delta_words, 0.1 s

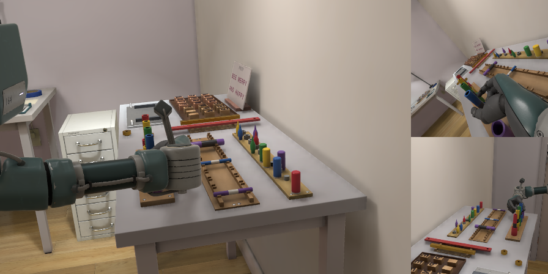R -135 296 868, -73 27 63, 66 1 76, 14, tips 15 26 125, 15 68 126, 6 43 69, -10 40 62, -22 39 57. Base. Camera 1177, -2 30 95, 100 7 0

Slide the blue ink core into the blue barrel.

R right 6 up 8 near 6 close 9t501509498i501493498m500501504r500499504l501500502 B500500500
